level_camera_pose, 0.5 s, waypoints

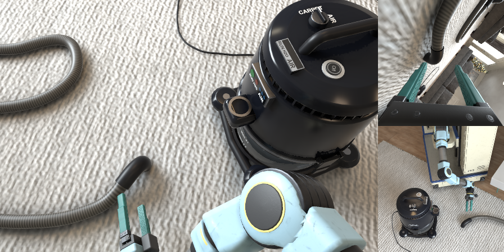R -104 796 169, -24 35 91, -55 -82 17, 64. Camera 896, 4 90 43, 100 -4 0
R474699292476535591445418517064

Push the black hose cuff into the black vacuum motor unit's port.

R474702292
